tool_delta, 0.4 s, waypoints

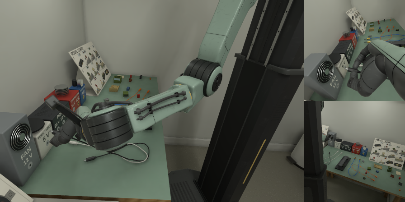R -235 333 388, -74 67 4, 6 0 100, 1, tips 23 40 128, 25 66 131, 8 54 77, -14 52 68. Base. Camera 1263, 4 46 89, 100 -9 0

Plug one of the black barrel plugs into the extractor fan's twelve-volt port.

R475500523500500500501t501504498i501497498m500500500r500500499
